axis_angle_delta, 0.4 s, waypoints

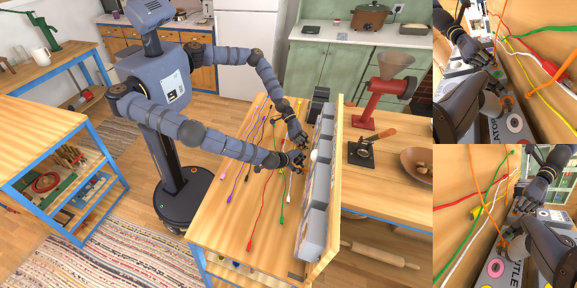R 725 72 917, 72 22 -66, -29 96 0, 11, tips 17 29 124, 16 65 126, 7 44 65, -10 42 59, -22 41 53. L 696 229 916, 82 13 -56, -16 99 0, 12, tips 15 -28 124, 15 -65 125, 7 -43 74, -10 -40 66, -21 -39 60. Base. Camera 792 -611 1691, -43 57 -70, 83 55 -7

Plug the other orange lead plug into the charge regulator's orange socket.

right position: -1.4 -0.4 0.3; gripper: 1.3; thumb: -0.1 -0.1 0.0; index: -0.1 0.1 0.0; middle: -0.1 0.0 0.6; ring: 0.0 -0.1 0.6; little: 0.0 -0.1 0.4
left position: -1.1 -0.1 0.3; gripper: 1.2; thumb: 0.0 0.0 0.0; index: 0.0 0.0 0.0; middle: 0.0 0.0 0.0; ring: 0.0 0.0 0.0; little: 0.0 -0.1 0.0
base: 0.0 0.0 0.0
